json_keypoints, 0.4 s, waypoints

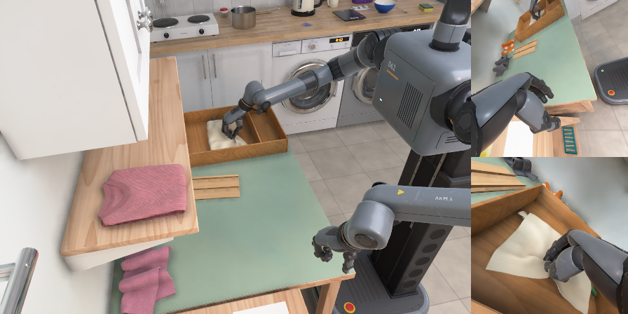R 540 -447 842, 1 0 -100, 100 2 1, 0, tips 17 44 120, 24 57 123, 6 57 123, -13 55 121. L 392 297 963, -9 19 -98, -43 88 21, 43, tips 17 -17 124, 26 -77 125, 6 -76 125, -13 -40 67. Base. Camera 681 720 1699, -9 -76 -64, -99 16 -5
{"right": {"points": [539.5, -447.0, 961.7, 530.4, -447.5, 841.7, 550.4, -447.2, 841.8], "thumb": [17.1, 44.4, 120.0], "index": [24.4, 56.8, 123.1], "middle": [5.6, 56.9, 122.6], "ring": [-13.3, 54.8, 120.8]}, "left": {"points": [403.4, 274.4, 1079.9, 378.5, 324.2, 969.0, 405.6, 269.0, 956.0], "thumb": [16.7, -17.1, 123.7], "index": [26.2, -76.5, 125.0], "middle": [5.6, -76.2, 124.9], "ring": [-13.1, -40.2, 66.8]}, "base": [0.0, 0.0, 0.000]}

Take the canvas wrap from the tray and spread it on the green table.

{"right": {"points": [541.2, -447.0, 963.3, 531.4, -447.7, 843.3, 551.4, -447.4, 843.4], "thumb": [20.1, 59.5, 113.0], "index": [23.5, 46.2, 119.1], "middle": [5.6, 55.2, 121.4], "ring": [-13.3, 54.7, 120.8]}, "left": {"points": [404.7, 274.5, 1079.6, 379.6, 323.4, 968.5, 407.1, 268.8, 955.8], "thumb": [16.8, -16.8, 123.7], "index": [26.0, -77.0, 124.9], "middle": [5.6, -76.1, 125.0], "ring": [-13.2, -40.0, 66.7]}}
